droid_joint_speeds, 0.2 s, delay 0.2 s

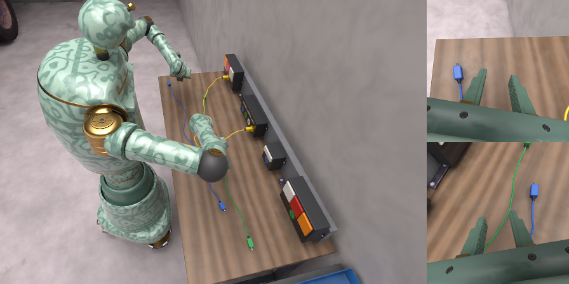R joints 95 33 -114 120 105 -139 22, 452 -247 92, 37 -60 -71, -85 -53 1, 36. L joints 89 68 -110 130 94 -140 13, 380 429 92, 17 70 -69, 96 -28 -5, 36. Torso joints 299. Base. Camera 239 -744 886, 19 62 -76, 97 -23 6

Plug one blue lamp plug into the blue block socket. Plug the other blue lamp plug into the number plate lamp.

[0.05, 0.22, -0.24, 0.06, 0.13, 0.09, 0.38, 0.67, 0.05, -0.01, -0.24, 0.04, 0.42, -0.04, 0.88, 0.67, 0.000, 0.000, 0.000, 0.00]
